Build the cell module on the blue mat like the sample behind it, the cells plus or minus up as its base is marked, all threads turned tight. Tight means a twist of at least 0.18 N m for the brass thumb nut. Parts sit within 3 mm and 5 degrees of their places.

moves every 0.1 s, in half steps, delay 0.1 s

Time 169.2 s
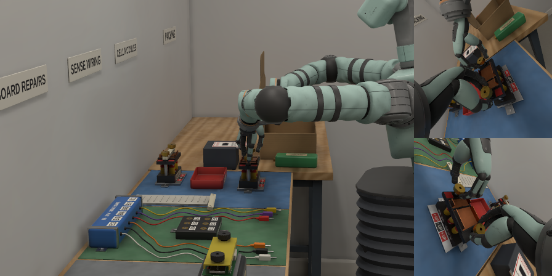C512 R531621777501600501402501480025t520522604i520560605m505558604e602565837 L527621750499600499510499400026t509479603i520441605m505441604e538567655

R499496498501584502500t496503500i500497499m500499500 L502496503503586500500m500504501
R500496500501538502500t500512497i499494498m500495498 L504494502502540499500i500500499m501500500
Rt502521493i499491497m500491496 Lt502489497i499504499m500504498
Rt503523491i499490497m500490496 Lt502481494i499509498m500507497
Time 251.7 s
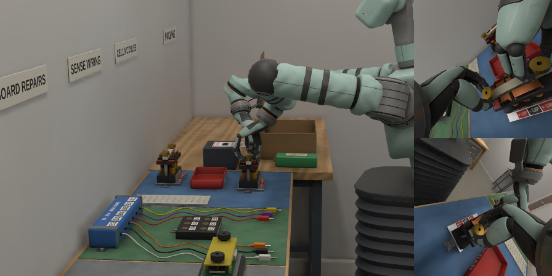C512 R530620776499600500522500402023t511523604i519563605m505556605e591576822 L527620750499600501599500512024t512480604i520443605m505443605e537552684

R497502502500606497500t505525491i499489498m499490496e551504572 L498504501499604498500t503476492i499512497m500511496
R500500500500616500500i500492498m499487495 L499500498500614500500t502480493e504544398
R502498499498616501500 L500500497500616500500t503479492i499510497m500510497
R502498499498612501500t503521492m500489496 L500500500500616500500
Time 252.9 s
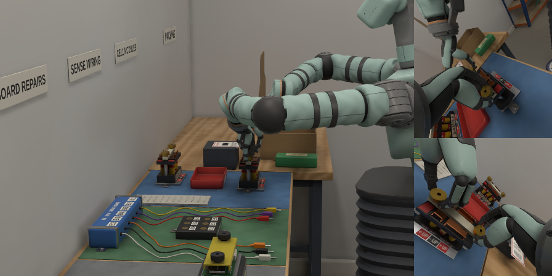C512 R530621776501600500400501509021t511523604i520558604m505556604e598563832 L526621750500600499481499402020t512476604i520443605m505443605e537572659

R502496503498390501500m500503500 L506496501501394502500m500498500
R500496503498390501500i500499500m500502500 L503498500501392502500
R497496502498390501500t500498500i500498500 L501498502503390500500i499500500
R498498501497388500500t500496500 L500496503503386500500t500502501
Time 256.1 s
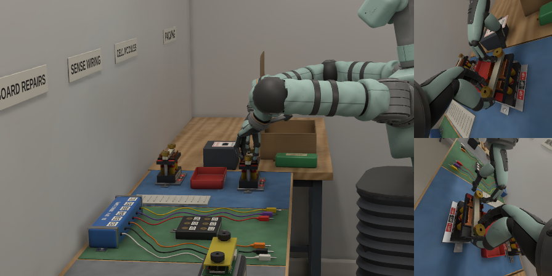C512 R530621777501600502445502416028t513519604i520560604m505560605e603570838 L527621750501600499578499437027t514479604i520440605m504440605e537561661

R502496499496384501500t500504501i500497501m501496501 L501496502500384500500i500504500m501504500
R502496496498396501500m500496500 L501496502498396501500m501504500
R504498495500438500500t500501500i500499500m500499500 L500494500497438502500i500504500m500503500
R505498496503490500500t500506498i500498499m500498499e492510483 L502494499498490501500t500495499i500501500m500502499
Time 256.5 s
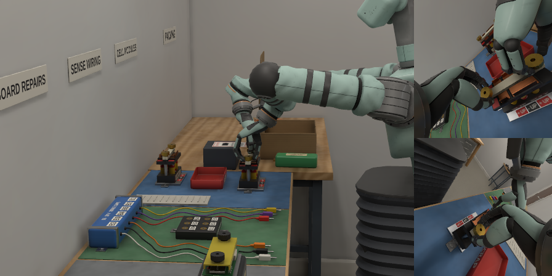C512 R530621777500600499524499403022t513522605i520557605m505556605e591577821 L527621751500600500599500513022t513479604i520444605m505444605e537553684

R503498500503552500500t501515495i499492498m500493497 L504498499500550500500t501485496i499504499m500505498
R502496503503598500500t502522492i499489497m499489496 L504498499499594498500t502477492i499508497m499509496
R503496500502614499500t503523492i499489497m499488496 L503496498500612500500t502478492i499510497m499510496
R503498500500616500500t504521493 L500496497500616500500t502478492i499511497m500511496e508534404
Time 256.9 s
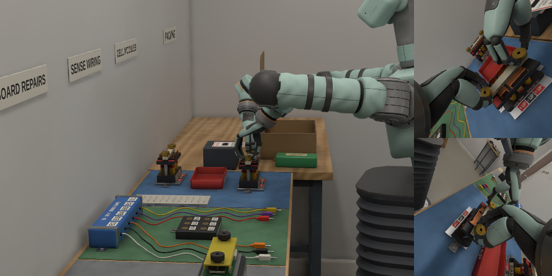C512 R530621777501600501476501403017t511526603i520555605m505555604e597578830 L527621751501600499594499467017t513475603i520444605m505445604e536559674

R503498500500614503500t504519493m500490496 L500496497500616500500
R503498500500612503500t504514496i498494499m500493498 L502496499500612500500t500482494
R504498499498606501500t504510497i498496499m500495498 L500498500503608500500t499485495i499508498m500508497
R503496500500602500500t504506499i499498500m500497499 L500498500502604499500t498490497i499506499m500506498e500542493
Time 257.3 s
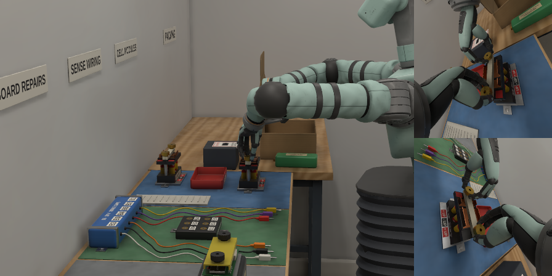C512 R531621777501600500407501463017t511525604i520555605m505555605e603567838 L527621750500600499527499404016t515474604i520444605m505445605e538565656

R502498499500606500500t502503499i500499499m500498499 L500496500502606499500t499495498i499503499m500503499
R499496498501610502500t500501500i500499500m500499500 L501498502502610499500t499500500i499500500m500499500
R500496500501546502500t500500499i500500499m500500499 L501498502502546499500t499501500i500499500
R503496498500454500500t501499500i500501500m500502500 L502496499500452500500t498501500i501498500m500498500
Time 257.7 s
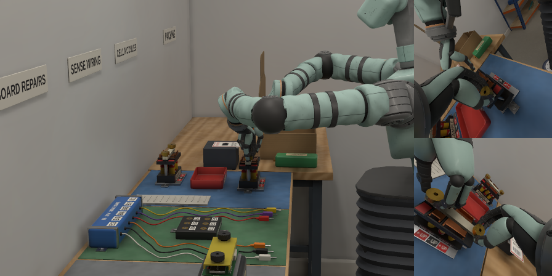C512 R530621777500600500403500524020t510522604i520555605m505555605e597562831 L527621750500600500465500406019t516476604i520443605m505444605e537573660

R504496499499404498500t501499500i500503500m500503500 L503496500500402500500t498501500i501497500m500497500
R504496502497392500500t501497500i500504500m500505500 L504498502500392500500t499503500i500496500m500497500
R502498503497390500500m500504500 L506498501500392500500
R498498501497390502500i500501500 L504498502503392500500m500499500
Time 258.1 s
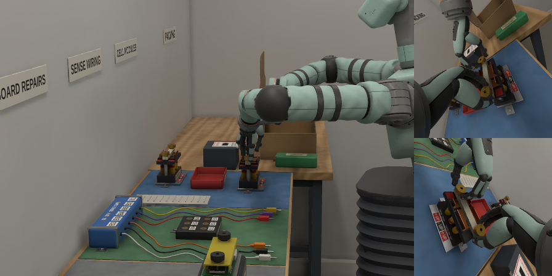C512 R531621777502600502409502459025t511521604i521559605m505559605e603566838 L527621750500600498532498405024t514477604i521441605m505440605e538566656

R499496498496390501500m500501500 L501498502503388500500m500501500
R503496498497386500500t500499500 L501496502501384502500m500501500
R508496494497382500500t502504500i502500500m500496500 L503496500498384501500t498498500i500504500m501504500
R513496490497382500500i503501500 L504492499498384501500t499501500m501504500
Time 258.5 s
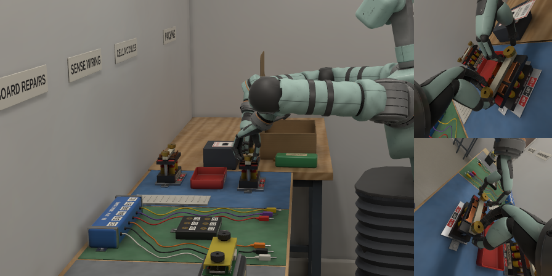C512 R528621778500600501481501402030t511520604i515565605m505560605e597577831 L526622751502600500596499472027t513480604i520440605m505441605e536560672

R519494488497402500500i505502500 L507490500498406504500
R526494491499446498500t501500500i507502500m501500500 L510488500498452504500t501496500i499500500m500499500
Rt501508498i507500500m501497499 Lt502487498i499502500m500502499
Rt502517495i502492499m500493497 Lt502479494i499507498m499507497
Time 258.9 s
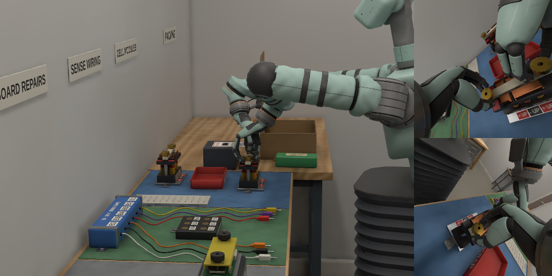C512 R531620777499600500525500403025t513523604i519565605m505557604e591578822 L528620750499600501599501515022t513478604i520443605m506444605e537554684

Rt503524491i500488498m500489496 Lt503475491i499512497m499511496
Rt502519494i500492499m500491497 Lt502482493
R499500496500504500500t501519493i499495499m500490496 L498502501500504500500t503480493
R500500497500526500500m499489496 L500502500500526500500t504479492i499509497
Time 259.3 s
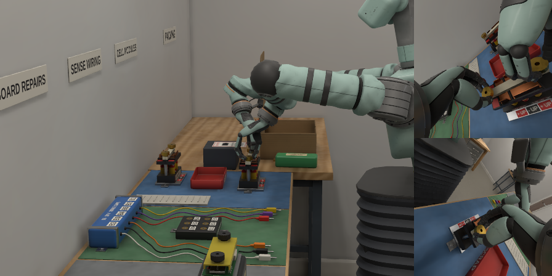C512 R531621777500600500525500403016t515527603i519556604m506556604e591578821 L527620751500600500599500514016t512474603i520445605m505446604e537554684

R499500498500568500500t500522492i500495499m499487496 L502502499499566498500
R499500498500596500500 L500502500499594498500
R499500498500602500500e547480563 L500502500500600500500
R497500500498598501500t502522491m499486495 L500502503500598500500t498480492i498511497
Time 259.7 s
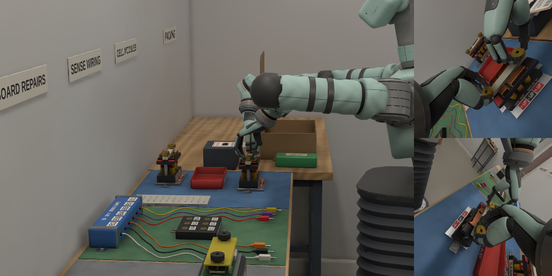C512 R531621777500600502464502407016t512526604i520554604m506556605e600576834 L527620750500600500589500455015t518473603i520444605m503447604e536563667

R497500502498592501500i499497500 L500502503500594500500
R497500502497588500500 L501502504502588499500t494481493
R498498501498584501500t507523491i498496499 L504500505500584497500t492481493m502506498
R502498499498578501500 L506500505500578500500t489481492
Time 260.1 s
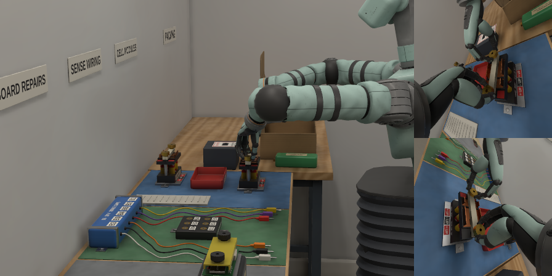C512 R530621777501600501418501442015t508527603i520555605m505554605e604569839 L526621750500600499550499413014t522472603i520443605m503449603e538566657

R502498499498572501500t510522492i498494498 L506500505500572500500
R503496498498568501500t511521492m500491497 L508500504502568499500t486481492m502503498
R502496493500562503500t512520492i499492497m500494497 L509500506502564499500
R501496492500556503500 L511500504502560499500t483481492m502502499
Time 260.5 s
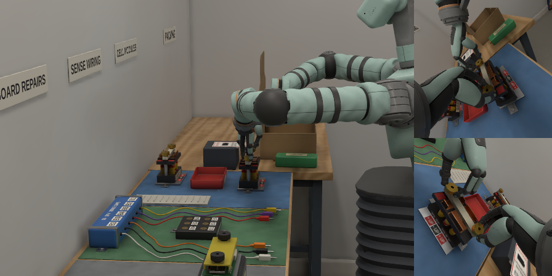C512 R530621778501600500400501491010t507530602i519556604m505550603e602563836 L526621750500600499500499400013t524472603i519443605m503451603e538568655

R503496490498552501500t509521492i499492498m500492497 L512498503502556499500
R503494490498548501500 L514498502502550499500t498481492m501503498
R503494490501542502500 L516498501500544500500t507482493i499515496m500505498
R503492488501530502500t511519493i499493498m499495498 L516496495500534500500t509486495
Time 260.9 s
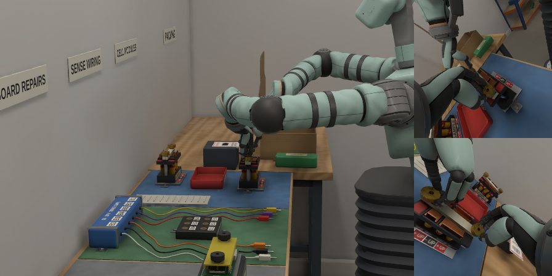C512 R530622778501600500404501528001t504535601i519553604m505544602e597560831 L525621751500600500463500407002t505465600i519445605m505454601e537573660

R502492489500516500500i499493498 L515496494
Rt509512495m500495498 Lt510484494i499513496m500504499
Rt509510496i500494499m500494498 L514498492500504500500i499514496
Rt508507498i500496499m500495498
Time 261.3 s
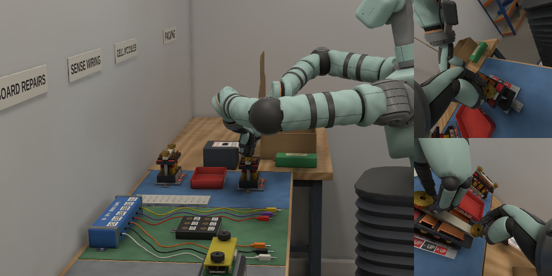C512 R530621778501600500408501538000t505540600i519552604m505546603e595558828 L526621752499600500453500412001t505465601i518446605m504457601e537574662

Rt508505499i500497499m500496498 Lt510486495i500513496m500503499
R504494495t508504500m500495499 L505496494500500500500t509487496m500502500
Rm500495498 Li500512496
Rt508505499i500497500 L507496492
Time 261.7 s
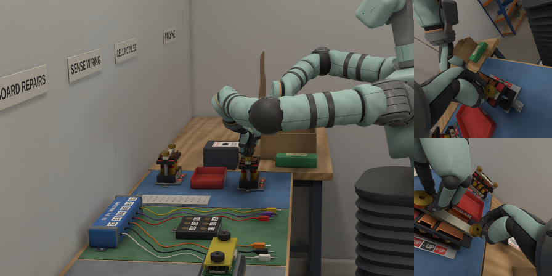C512 R530621779501600500407500538000t506539601i519552604m505547605e595558828 L525621752499600500454500411000t506464601i520447605m504458601e537574663

R503496490500500500500
R502496496 L502496496500500500500
Rt507506499
Ri499496499 Lt507486495i498514496m500503499
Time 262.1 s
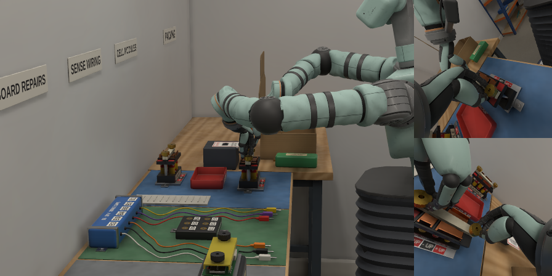C512 R530621779501600501407500538000t507539601i520552605m505547605e595558828 L525621752499600500454500411000t507464602i520446605m504457602e537574663

R502496493m500494498 Lt507487495m500503499
Rt507506498 Lt507487494
R503496498500500500500i500495499 L502496496500500500500i498515495
Rt506506497m499494497
hold
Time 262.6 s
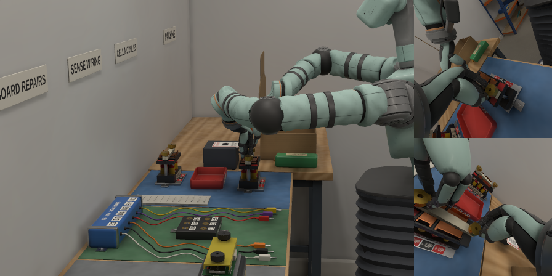C512 R531621779501600501407500538000t509539602i520551605m506547605e596558828 L525620752499600500455500411000t509464602i521447606m505456603e537574664

R501496494
Rt505505498m499495498 Lt506488494i497513495m500503498
Rt505497500i499500499m500501499 Lt505497498i498507498m500496501
Rt505485502i500506500m500510500 Lt505512501i499498499m500486502
Rt505479503i500509501m500515501 Lt504519502i500492500m500482503
Rt505478503i500509501m500513501 Lt505519503i500492500
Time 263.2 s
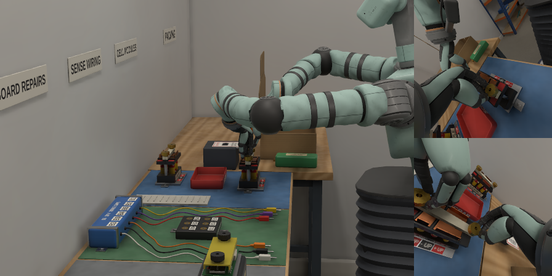C512 R530621780501600501407500538002t508536601i520552604m505549605e596558829 L525621752499600500455500411005t509467602i520447606m505452604e537574664

Rt506482502 Lt504515502i500493500
Rt503492501i500502500m500502500 L502498499t501505501i500498500m500498500
Rt500499500 Lt500499500
Rt499504500m500499500 Lt499497500
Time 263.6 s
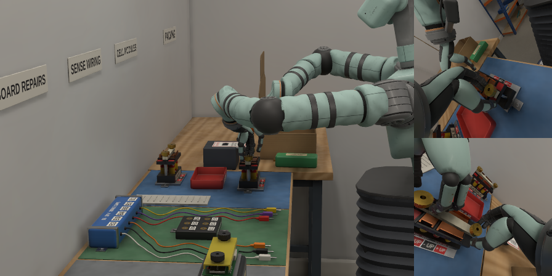C512 R530621778501600501407500538035t514513605i520561605m505562606e595558828 L525620752499600500455500411035t514486604i520439606m505438606e537574664

hold
Rt499503500 Lt499498500m501501499
hold
hold
R504498492498454501500 L511500494499458498500
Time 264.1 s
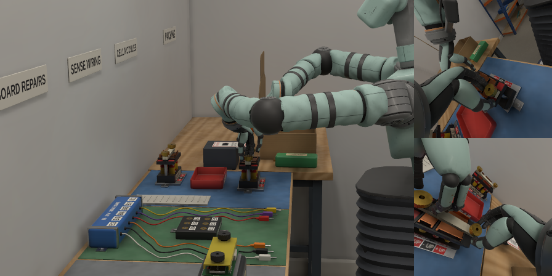C512 R530621779501600501407500538030t513518605i520561605m505561606e595558828 L525621752499600500454500411031t513482604i520439606m505439605e537574664

R504498485497408500500 L517502490499412498500
R504496492498394501500 L515498494501396502500
R503496500498394501500t500502500i500497500m500497500 L509498498501396502500t500498500i500503500m500502500
R500498503498394501500t500505499i500497499m500496499 L504498502500398500500t500497500m500501500
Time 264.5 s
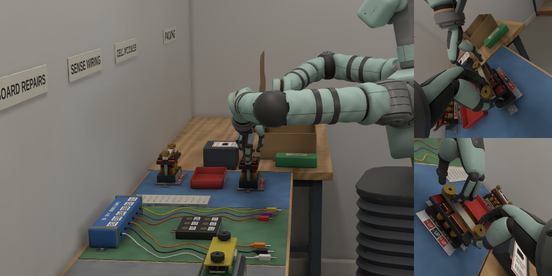C512 R531621776501600501401501485030t513518604i520561605m505561606e601564836 L527621750499600499506499400030t513482604i520439606m506439605e538567656

R497498502498398501500t500501500i500498500m500498500 L501498504502398499500t501490498i499506499m499504499
R499496498497434502500t500504500i500499500m500494500 L500496503503432500500t501483496i499509498m499508498
Ri501499500m500495500 L500496500t502476492i498512496m499512496
Rt500504500m500494500
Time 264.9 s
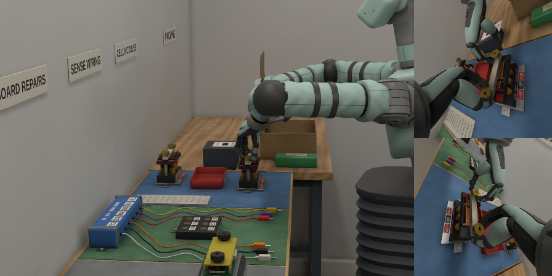C512 R530621777500600500433500426025t513521604i519561606m505557606e603570838 L527621751500600500567500425020t513477604i520445605m505443604e538563660

R508496497500504500500t500504500m500496500 L502496499500504500500t503476492i499511497m500508498
R506498498500522500500t500504499i501496499m500498499 L500496500500522500500
R506496498500542500500t501513496i500491498m500493496 L502496499500542500500t503477491m500508497
R506496498500548500500t503522492i499488497m499489494 L502496499500550500500i498511496
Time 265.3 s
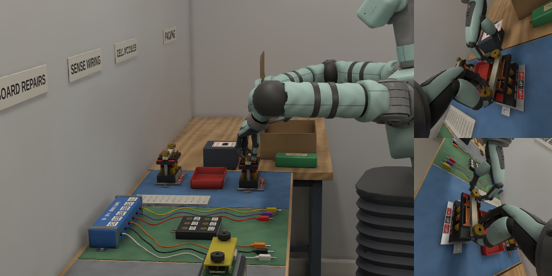C512 R530621777500600500425500434020t511524604i520560605m505553606e604568839 L527621751500600500559500419016t514475604i520446605m505447604e538564658

R503498498500548500500t505523491i499489497m499487494 L501496502500548500500
R503496498500544500500t507523491i499491498m499485494 L504496502500544500500t498479492i498512496
R503494498500540500500i498491497m500488495e488484487 L504496502500540500500
R503496498500534500500t509522491i498490497 L503496500502534499500
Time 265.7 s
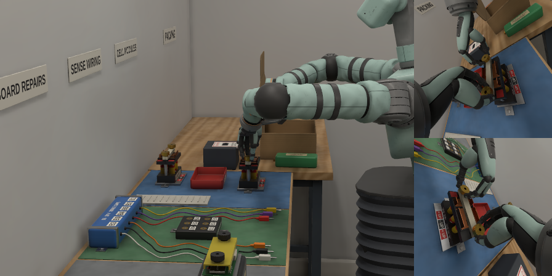C512 R530621777500600500409500459014t508527603i521555604m505551604e603564838 L527621751500600499531499405015t518474604i520446605m504447604e538564656

R504496495500530500500t510521492m500491496 L503496500502528499500t495479491
R504494495500520500500 L503496500500518500500
L502496499500508500500t493478491
hold
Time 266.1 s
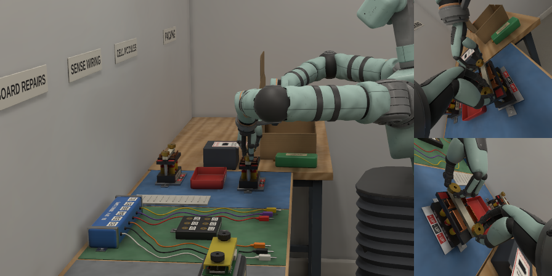C512 R530621778500600500402500479011t507528603i520555604m505549604e602562837 L527621751500600500511500401014t519474604i520447605m504448603e538566656

Rt512521491 Lt491479491
R503496498
R503496498500500500500
Lt489479491
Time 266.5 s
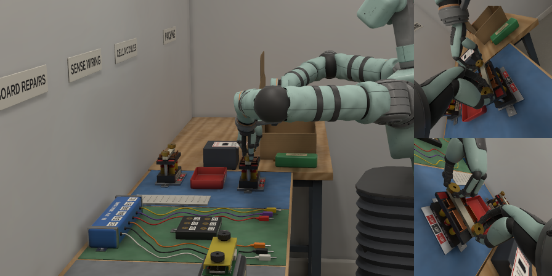C512 R530621778500600500402500479011t508528603i520555604m506549604e602562837 L527621751500600500510500400014t519474604i520447605m504448603e538566656

R502496496t512520492i497489497
Lt491480492i498510497m501506498
Rt506509497i499495498m499496498 Lt495490497i499505499m501503499
Rt499500500i501500500m500501500 Lt501500500i501500500m500501500
Rt499499500i501501500m500502500 Lt500501500i501499500m500499500
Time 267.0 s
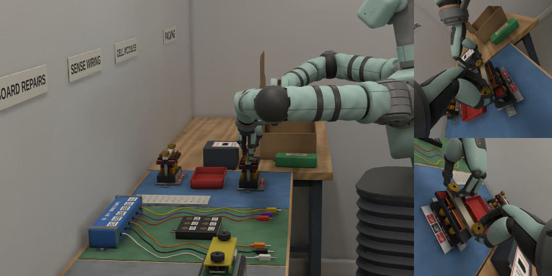C512 R530621778501600500402501479011t509528603i519555605m505549604e602562837 L527621751500600500510500400015t519474604i520446605m505447604e538566656

Rt500499500i501502500m501502500 Lt499501500i500499500m499498500
Rt501499500i500502500m500503500 Lt498502500i500498500m500498500
Rt501498500i500503500m500504500 Lt499503500i500497500m500497500
Rt503493500i500505500m500510500 Lt496506500i500495500m500495500
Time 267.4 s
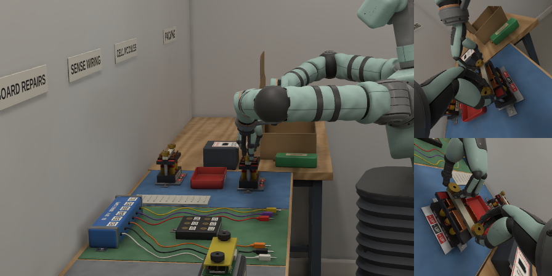C512 R530621778501600500402501479016t507526603i521557605m506551604e602562837 L527621751500600500510500400019t520477604i520444605m504446604e538566656

Rt505491501m500508501 Lt495505500m501495501
Rt507491501i500501501 Lt495503500
Rt503497501 Lt496501500
hold
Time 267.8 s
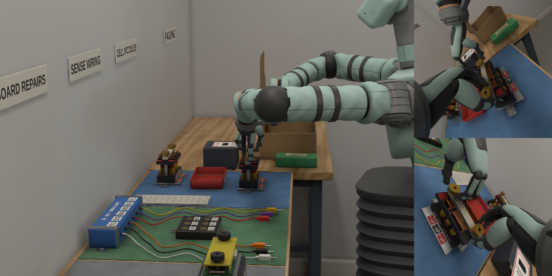C512 R530621777501600500402501479032t513517604i521562605m505560605e602562837 L527621751500600500510500400029t515482604i520440605m505440605e538566656

Ri499499500 Lm500499500
Rt500501500
Rt500501500
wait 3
L504496502
hold
hold
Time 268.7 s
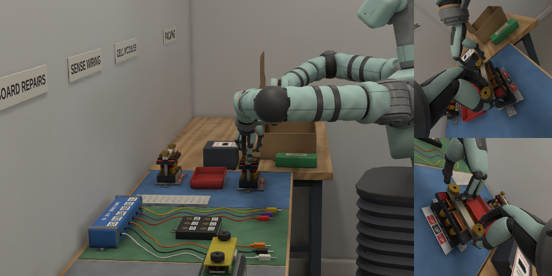C512 R530621777501600500402500479030t513518604i520561605m505560605e602562837 L527621751500600500510500400030t513482604i520439605m505439605e538566656

R503496500500494500500 L503498500500492500500
R505496496500456500500 L503498498498456501500
R507498492500416500500t500502500i500497500m500498500 L506498498498418501500t500499500i500502500m500502500
R505498496500400500500t500503500i500498500 L504498502500400500500t500498500m500501500
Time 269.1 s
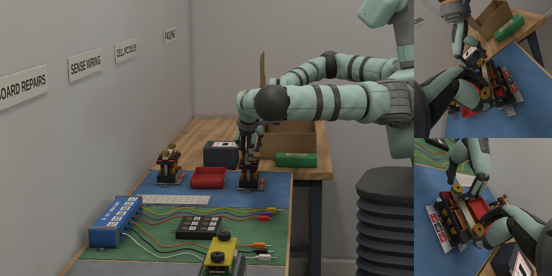C512 R530621777501600500406501465030t513518604i520561605m505560605e603563838 L527621751500600499524499403030t513482604i520439605m505439605e538564656

R500496500498400501500t500501500m500499500 L501496504501398502500t500491499i499505499m500504499
R503496498496432501500t500504500m500495500 L500496503501432502500t501484496i499507498m500507498
R508496494t500504500i502498499m500495500 Lt502476492i498511497m500511496
R511496492500498500500m500495500
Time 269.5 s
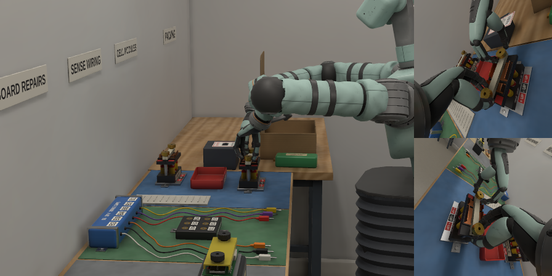C512 R529621777500600500446500416027t513520604i517563606m505558605e602571837 L527621751501600500578500438022t513479604i520445604m505443604e537561663

R512496493500504500500t499504500m500495500 L504494499500506503500t503476492i499508498m500507498
R511496494500522500500t500501500m500499500 L503494500500526500500i499509497m499508497
R509496496500546500500t501510497i502494499m500496498 L503494500500548500500
R508496497499556498500t503519494i501489498m500492496 L504496499500558500500i499510497
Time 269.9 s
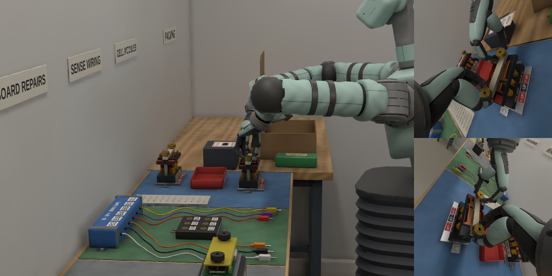C512 R530621777499600500437500423022t512523605i518563605m505553606e603568838 L527621751500600500571500429017t513476604i519446604m505447603e537562660

R506496498499556498500t504524491i500487497m499489495 L502496499500556500500t501478492
R505496496500550500500 L503496500500550500500
R505496496500546500500t507523491i499492498m499486494 L504496502500546500500t497480492
R504494495500540500500t509523491 L504496502502540499500
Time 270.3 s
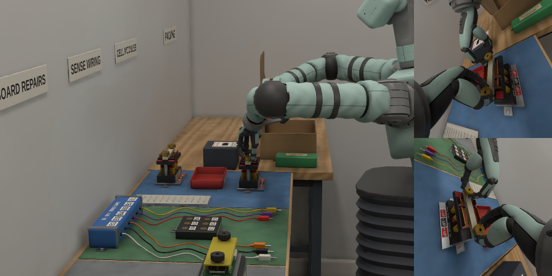C512 R530621777500600500414500450015t508527603i520555604m505552605e604563838 L527621751500600500541500409015t518475604i520446604m504447603e538563657

R504494495500534500500i498491498 L502494499502534499500t494480492
R502494493500524500500t511521492 L500494500500522500500
hold
Rt512522491m499490495 Lt492480492
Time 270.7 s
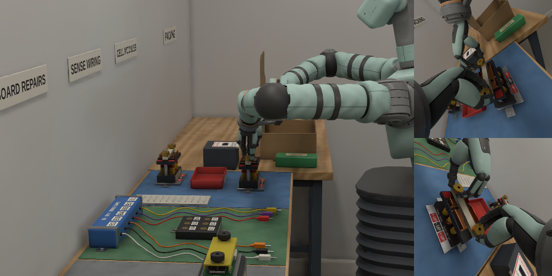C512 R530621777500600500404500472012t507528603i519555604m505550604e602561837 L528621751500600500517500401014t519474604i519448604m504448603e538564656

hold
L502496499t490480492m501506498
R504494492498512501500 L502496499500512500500
R504494492498528501500t513522491i499491497m500491496 L502496499500526500500
R504496492500532500500 L500496497500532500500
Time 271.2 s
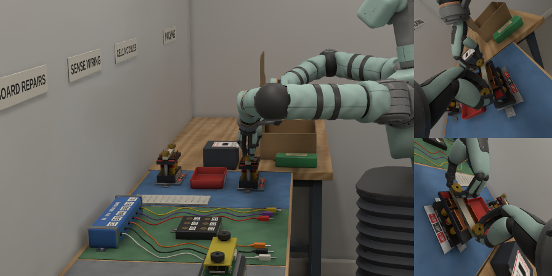C512 R530621777500600500403500476011t507528603i519555605m504549604e602561837 L528621751500600500513500401014t518474604i519448604m504447603e538565656

R503494490500530500500 L500496497500530500500t488480491
R503494490500520500500t515520491 L499496498500520500500
R502494489t515520491i498490496m500495497 Lt487481492i500506498m501508497
Li500503499
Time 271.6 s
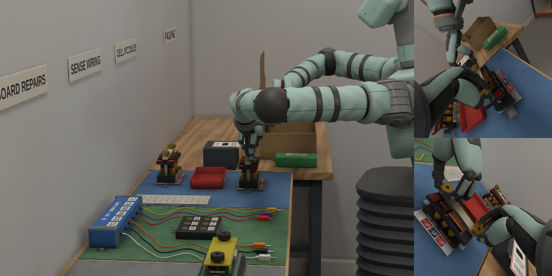C512 R531621778500600500400500496007t507531602i520556605m504546603e600559834 L528621751500600500493500400012t517474603i519452603m505447604e538567657

Rt508521492i498489497m500492497 Li500502499
Lt490484493m500507497
Rt508515494i498492498m500496498 Lt495493498i500501500m500503499
Rt507501500i499498500m501506501 Lt500501500i500500501m499500500
Rt507489502i500504501m501514502 Li500499500m500499500
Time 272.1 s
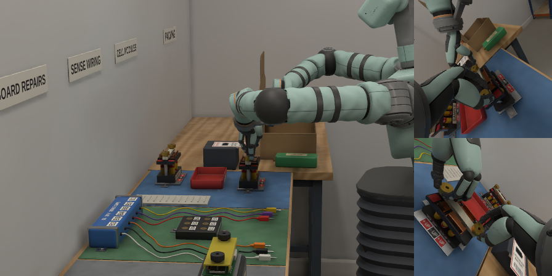C512 R530621778500600500400500496007t506531602i520555605m504546603e600559834 L528621751500600500493500400013t518474604i520451603m506447604e538567657

Rt507487502i500505501m501515502 Lt498501500i500498500m500498500
Rt508487501i500505500m501514501 Lt497501500i500498500m500497500
R501496494500502500500t506492500i500503500m500506500 Lt497504500i500495500m500495500
Rt501498500i500501500m500501500 Lt495506500i500493500m500494500
